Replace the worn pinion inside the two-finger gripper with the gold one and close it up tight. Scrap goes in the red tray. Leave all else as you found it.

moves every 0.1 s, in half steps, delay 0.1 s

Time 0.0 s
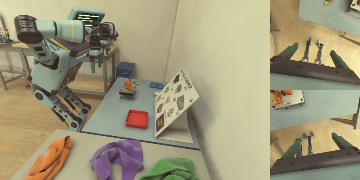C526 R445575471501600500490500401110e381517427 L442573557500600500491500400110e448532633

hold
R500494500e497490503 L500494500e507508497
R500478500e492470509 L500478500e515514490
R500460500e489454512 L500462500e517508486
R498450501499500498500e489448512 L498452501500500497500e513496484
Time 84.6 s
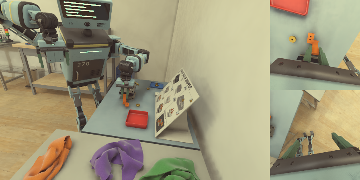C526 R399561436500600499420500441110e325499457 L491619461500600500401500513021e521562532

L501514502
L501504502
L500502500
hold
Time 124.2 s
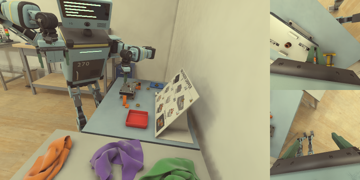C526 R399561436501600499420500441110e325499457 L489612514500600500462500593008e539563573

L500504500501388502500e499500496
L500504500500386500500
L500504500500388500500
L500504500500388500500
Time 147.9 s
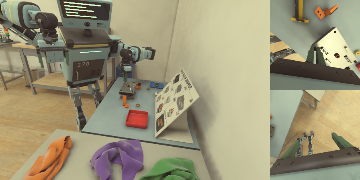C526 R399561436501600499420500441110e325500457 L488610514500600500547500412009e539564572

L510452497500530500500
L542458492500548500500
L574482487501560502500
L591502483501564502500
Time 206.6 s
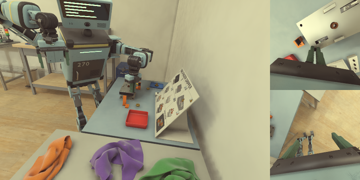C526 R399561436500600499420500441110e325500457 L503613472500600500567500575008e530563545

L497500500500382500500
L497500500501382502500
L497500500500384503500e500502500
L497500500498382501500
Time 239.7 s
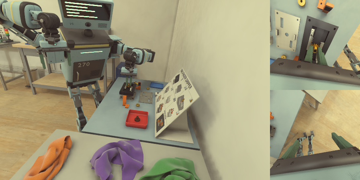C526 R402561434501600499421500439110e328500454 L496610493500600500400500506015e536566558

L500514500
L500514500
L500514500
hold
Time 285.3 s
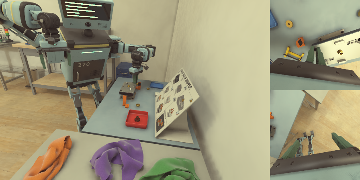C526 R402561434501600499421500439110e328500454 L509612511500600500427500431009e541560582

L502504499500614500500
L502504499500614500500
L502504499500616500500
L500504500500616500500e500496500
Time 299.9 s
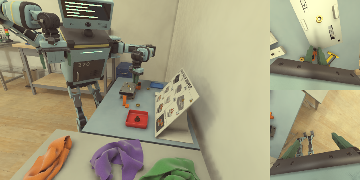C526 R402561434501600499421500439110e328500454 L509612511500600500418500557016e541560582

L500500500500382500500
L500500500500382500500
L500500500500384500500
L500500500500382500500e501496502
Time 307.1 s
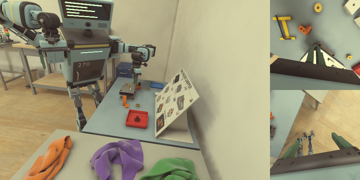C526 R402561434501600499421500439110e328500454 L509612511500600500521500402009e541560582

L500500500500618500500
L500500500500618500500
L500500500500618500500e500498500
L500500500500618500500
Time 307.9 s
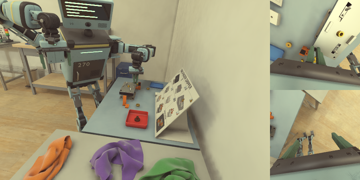C526 R402561434501600499421500439110e328500454 L509612511500600500400500500009e541559582

L500500500500618500500e501496502
L500500500500618500500
L500500500500618500500
L500500500500618500500
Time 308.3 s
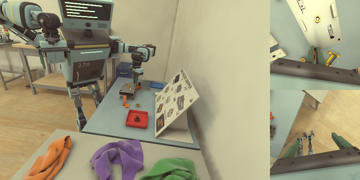C526 R402561434500600499421500439110e328500454 L509612511500600500437500577009e541559582

L500500500500618500500e500496500
L500500500500616500500
L500500500500616500500
L500500500500618500500e500496500
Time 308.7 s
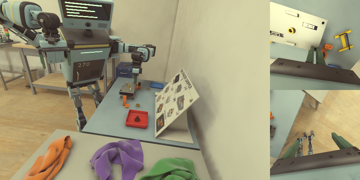C526 R402561434501600499421500439110e328500454 L509612511500600500509500600009e541559582

L500500500500618500500
L500500500500618500500
L500500500500620500500
L500500500498620501500e501496504
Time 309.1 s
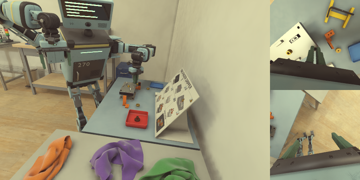C526 R402561434501600499421500439110e328500454 L509612511500600501588500548009e541559582

L500500500498610501511
L500500500500568500500
hold
L500500500500504500500
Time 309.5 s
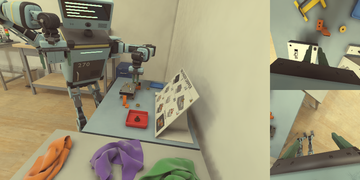C526 R402561434501600499421500439110e328500454 L509612511500600500597500476020e541559582

hold
hold
L500476500500482500500
L504454502500462500500
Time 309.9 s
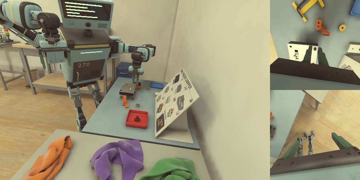C526 R402561434501600499421500439110e328500454 L509612511500600500596500474020e541559582

L517452502500440500500
L533468499500424500500e500480513
L553490499500416500500
L567510500500416500500
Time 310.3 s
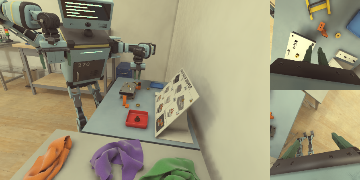C526 R402561434501600499421500439110e328500454 L513603511500600500599500516020e541555583

L574520502500418500500
L577522503500416500500
L575522501500416500500
L576522498500416500500e499502506
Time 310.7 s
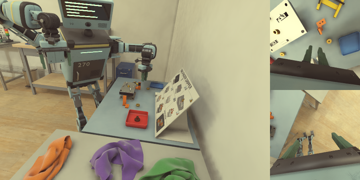C526 R402561434501600499421500439110e328500454 L528607511500600500570500571020e541557588

L576520495500416500500
L573520492499416498500
L574522490500416500500
L573522485500418500500
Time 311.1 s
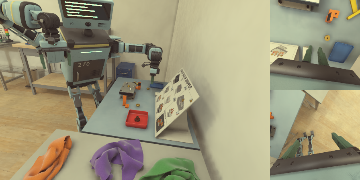C526 R402561434501600499421500439110e328499454 L545611511500600500513500599020e541558588

L572522481502416499500e501504469
L569522478502416499500e500502462
L570520475499418498500e499504457
L570520472499416498500
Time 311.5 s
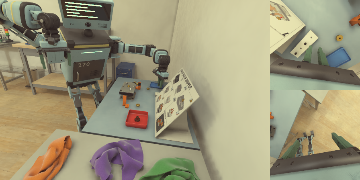C526 R402561434500600499421500439110e328500454 L560616507499600501452499588020e541560582

L567522469500416500500
L565522466500420500500
L556520468499430498500
L544514475500446497500
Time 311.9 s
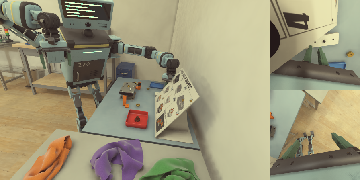C526 R402561434500600499421500439110e328500454 L575621501499600500410499543020e539562569

L524506486500470497500
hold
L500500500500500500500
hold
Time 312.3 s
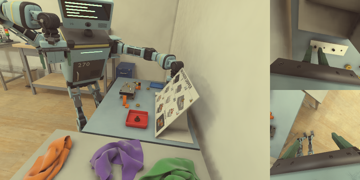C526 R402561434500600499421500439110e328500454 L581623497500600500402500518020e537563561

hold
hold
hold
L499508498
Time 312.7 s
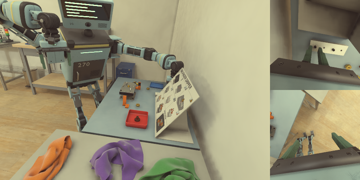C526 R402561434501600499421500439110e328500454 L581623497500600500402500518020e537563561

L499518496
L500522497
L500518500
L500510500
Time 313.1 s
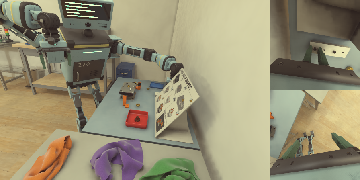C526 R402561434501600499421500439110e328500454 L581626497500600500402500518020e537565560

L500502500
hold
L500500500500500500480
hold
hold
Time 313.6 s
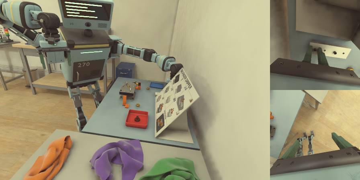C526 R402561434501600499421500439110e328500454 L581627497500600500402500518012e537565560

hold
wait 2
L498478501500494500500
L493458503500486500500e507474515
L469454512500472500500
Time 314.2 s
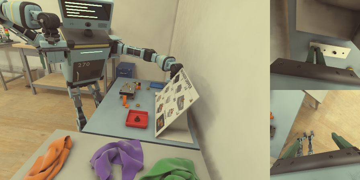C526 R402561434500600499421500439110e328500454 L581626497500600500401500517008e537565560

L439462523500458500500
L416470516500446500500
L402476499500442503500
L397478477500444503500
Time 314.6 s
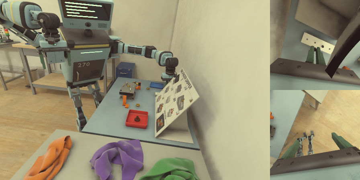C526 R402561434501600499421500439110e328500454 L569617500501600500401501487008e540560572

L399480461501444502500e498490481
L402480451501444502500e494488461
L402480451501444502500e492492458
L402480451498444501500e491494456
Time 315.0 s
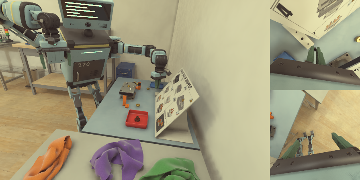C526 R402561434500600499421500439110e328500454 L550613494501600500412501452008e540559570

L403482452498444501500e488492450
L403480452500444500500
L403480452501444502500
L404482451500446500500
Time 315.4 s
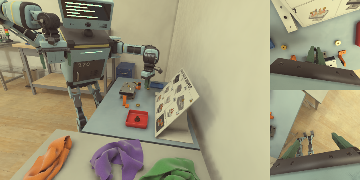C526 R402561434500600499421500439110e328500454 L526608482501600500444500417008e537557559

L410486455498446501500
L434504469498452501500e479498455
L463524483500462500500
L484524493500478500500
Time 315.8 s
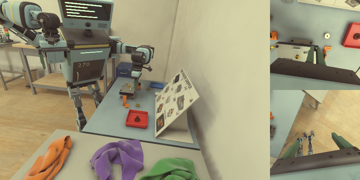C526 R402561434500600499421500439110e328500454 L509605473500600500476500403008e532556547

L496510498498492501500
hold
hold
L493508501
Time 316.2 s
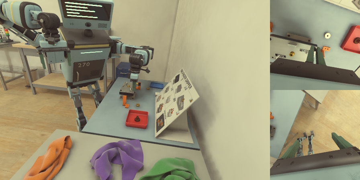C526 R402561434500600499421500439110e328500454 L506609472500600500490500401008e531557546

L486516501
L488518502
L496516501500508500500
L500510500500548500500
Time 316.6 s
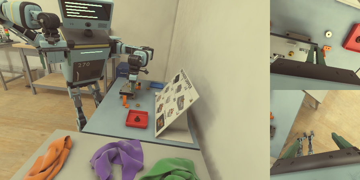C526 R402561434501600499421500439110e328500454 L504611472500600500489500401008e531559545

L502504499500590500500e500498500
L502504499500612500500
L503504500502616499500
L503504500502616499500e500498500
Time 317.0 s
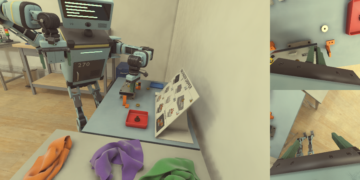C526 R402561434501600499421500439110e328500454 L503612472500600500438500421008e531559545

L503504500500616500500
L503504500500618500500
L503504500502616499500e500496500
L503504500500616500500
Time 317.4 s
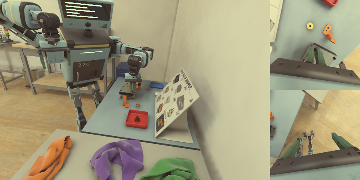C526 R402561434501600499421500439110e328500454 L503612472500600500400500497008e531559545

L503504500499616498500
L503504500499616498500e500498500
L503504500502616499500
L503504500502616499500
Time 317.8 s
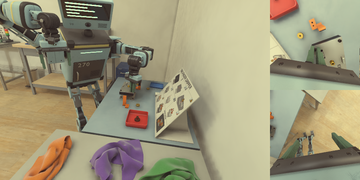C526 R402561434501600499421500439110e328500454 L503612472500600500425500567008e531559545

L503504500500618500500e500498500
L503504500500616500500
L503504500499616498500
L503504500499616498500e501498502
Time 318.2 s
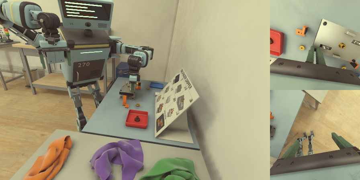C526 R402561434501600499421500439110e328500454 L503612472500600500503500600008e531558545

L503504500500616500500
L503504500500616500500
L503504500500616500500e500498500
L503504500500618500500
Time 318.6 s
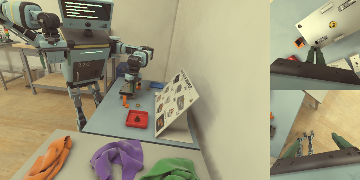C526 R402561434501600499421500439110e328500454 L503613473500600500578500563008e531558545

L502504499500608500500
L502498499500568500500
L502492499500526500500
hold
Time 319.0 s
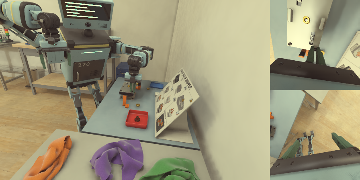C526 R402561434501600499421500439110e328500454 L503613473500600500599500485008e531558545

hold
hold
L502496499499450498510e500492500
L500498500499402498508
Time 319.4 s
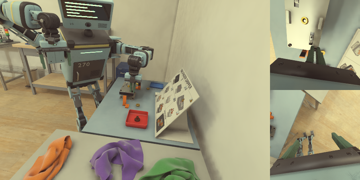C526 R402561434501600499421500439110e328500454 L503613473500600501598500482008e531558545

L500500500500384500500
L500504500500382500500e500500500
L500502500500382500500
L498500501500382500500
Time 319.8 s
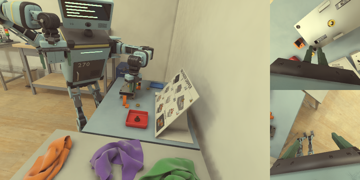C526 R402561434501600499421500439110e328500454 L504612472500600500581500558018e531558545

L500500500500384500500e500500500
L500500500500384500500
L500500500500382500500
L500500500500382500500e500498500
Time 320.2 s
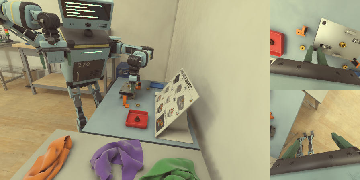C526 R402561434501600499421500439110e328500454 L503612472500600500495500600016e531558545

L500500500500384500500
L500500500500384500500
L500502500500382500500e500500500
L500500500498382501500
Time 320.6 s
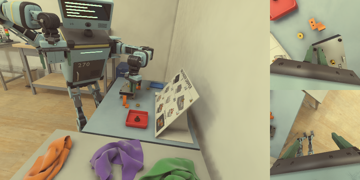C526 R402561434501600499421500439110e328500454 L503612472501600500420500560016e531559545

L500498500498382501500
L500500500501382502500e499500498
L500500500501384502500
L500500500500384500500
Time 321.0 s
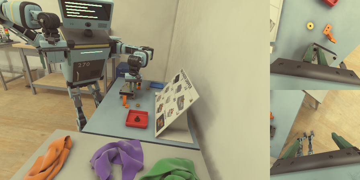C526 R402561434501600499421500439110e328500454 L503612472500600500403500476016e531559545

L500500500500384500500e500500500
L500498500500382500500
L500500500500384500500
L500500500500384500500e501498502
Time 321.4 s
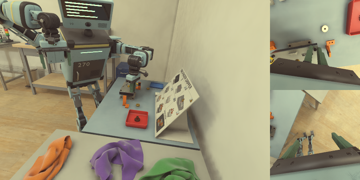C526 R402561434501600499421500439110e328500454 L503612472500600500457500410016e531559545

L500500500500382500500
L500500500500384500500
L500500500500384500500e500500500
L500500500500398500484
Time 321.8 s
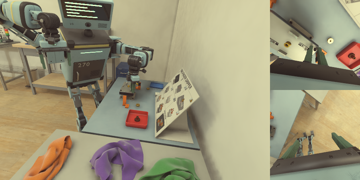C526 R402561434501600499421500439110e328500454 L503612472500600500542500409016e531559545

L500500500500480500500
L500500500500568500500
L500500500499610498500e500496500
L500500500499618498500
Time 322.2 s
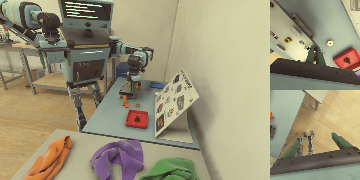C526 R402561434501600499421500439110e328500454 L503612472500600500538500407009e531560545

L500500500500618500500
L500500500500618500500e500496500
L500500500500618500500
L500500500500616500500
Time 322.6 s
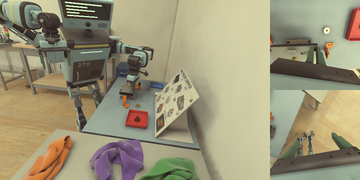C526 R402561434501600499421500439110e328500454 L503612472500600500461500408009e531559545

L500500500500618500500e501496502
L500500500500618500500
L500500500500616500500
L500500500502618499500e499498498
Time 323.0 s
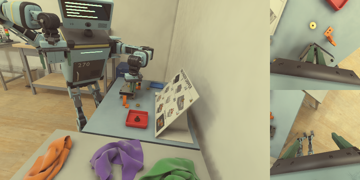C526 R402561434500600499421500439110e328500454 L503612472500600500402500482009e531558545

L500500500502618499500
L500500500500618500500
L500500500500618500500e501496502
L500500500500618500500
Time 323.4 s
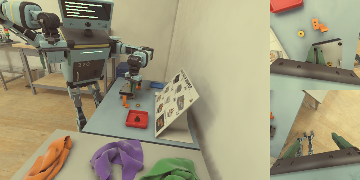C526 R402561434501600499421500439110e328500454 L503612472500600500424500565009e531559545

L500500500500616500500
L500500500500616500500e500496500
L500500500500618500500
L500500500500618500500
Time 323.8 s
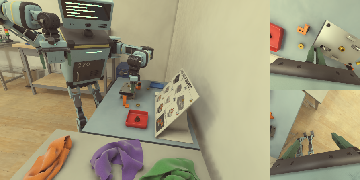C526 R402561434501600499421500439110e328500454 L503612472500600500502500600009e531558545

L502500499500618500500e500498500
L502500499500618500500
L502500499500616500500
L502500499500618500500e501496504
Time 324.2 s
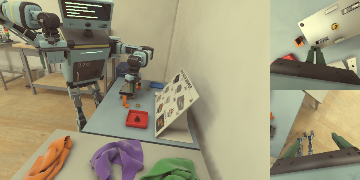C526 R402561434501600499421500439110e328500454 L503612473500600501579500561009e531558545

L502500499500616500500
L500500500500600500510
L500500500500518500507
L500500500500432500500e501496502
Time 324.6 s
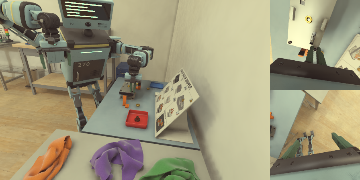C526 R402561434501600499421500439110e328500454 L503612473500600501600500492018e531558545

L500500500500392500500
L500498500499382498500
L500500500499382498500e500500500
L500502500500382500500
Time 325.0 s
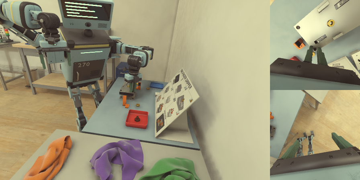C526 R402561434501600499421500439110e328500454 L503612472500600500575500566016e531558545

L500500500500382500500
L500500500500382500500e500498500
L500500500500382500500
L500500500500384500500
